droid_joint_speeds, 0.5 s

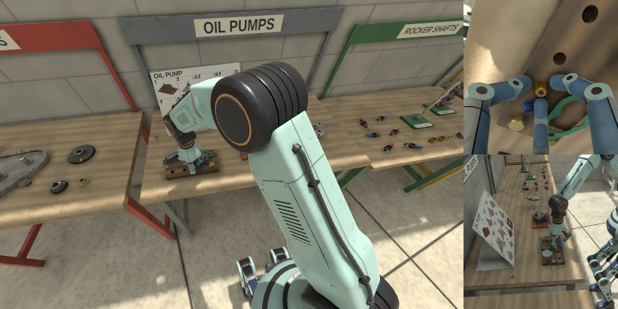R joints -27 33 90 -6 48 34, 470 248 36, 1 0 -100, 100 -7 1, 28, tips 0 -22 146, 19 11 146, -19 11 146. Torso joints 243. Base. Camera 47 191 633, 59 -16 -79, -25 -97 0

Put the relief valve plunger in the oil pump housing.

[0.01, 0.01, -0.02, 0.02, 0.02, -0.02, 0.86, 0.000, 0.008, 0.000, -0.008, -0.004, 0.000, 0.006, -0.004, 0.000, 0.000, 0.000, 0.000, 0.000]
